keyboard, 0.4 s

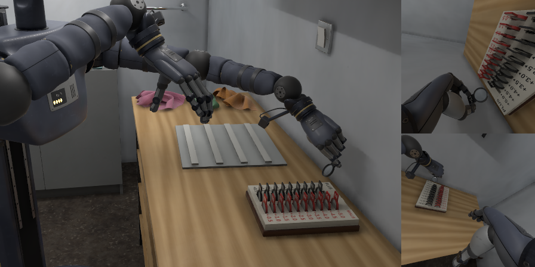R -34 313 851, 0 100 0, 95 0 -32, 96, tips 15 -12 123, 21 106 124, 4 106 125, -13 107 122, -28 104 102. L 361 500 1014, 63 78 6, -11 2 99, 9, tips 16 -30 124, 15 -63 125, 7 -44 65, -10 -43 58, -22 -41 52. Base. Camera 627, 1 39 92, 100 -3 0

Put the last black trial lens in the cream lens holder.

L> d8 f23 s13 l2 x9 index 1 -2 1
